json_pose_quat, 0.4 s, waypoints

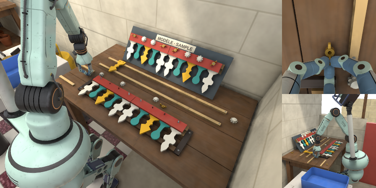R 309 233 24, 0 0 -100, 86 -51 0, 0, tips 0 -7 146, 8 6 146, -6 4 146. Base. Camera -144 -540 676, 55 43 -71, 60 -80 -2
{"arm": {"position": [0.309, 0.233, 0.024], "rotation": [0.001, 0.869, 0.495, -0.003], "gripper": 0.000, "thumb": [0.000, -0.007, 0.146], "index": [0.008, 0.006, 0.146], "middle": [-0.006, 0.004, 0.146]}, "base": [0.000, 0.000, 0.000]}

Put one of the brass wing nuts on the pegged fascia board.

{"arm": {"position": [0.314, 0.198, 0.078], "rotation": [-0.001, 0.866, 0.501, -0.004], "thumb": [0.000, 0.002, 0.141], "index": [-0.002, -0.001, 0.140], "middle": [0.003, -0.002, 0.140]}}
